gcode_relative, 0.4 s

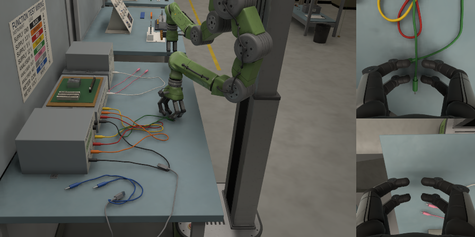R 253 -546 86, 0 0 -100, -2 100 0, 21, tips 19 -18 130, 18 18 131, -18 18 131, -18 -18 130. L 279 52 5, 11 10 -99, 67 -74 -1, 19, tips 18 18 131, 18 -17 130, -18 -18 130, -18 18 130. Base. Camera 354 1445 781, -7 -87 -49, -100 5 5

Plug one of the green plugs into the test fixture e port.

T1 G91 G1 X0.0 Y0.0 Z0.0 A0.0 B0.0 C0.0 S21.2
T2 G91 G1 X0.0 Y0.0 Z0.0 A0.0 B0.0 C0.0 S6.1
T2 M100 (thumb) 0.0 -4.6 0.0
T2 M100 (index) 0.0 6.1 -0.5
T2 M100 (middle) 0.0 6.2 0.0
T2 M100 (ring) 0.0 -6.1 0.1
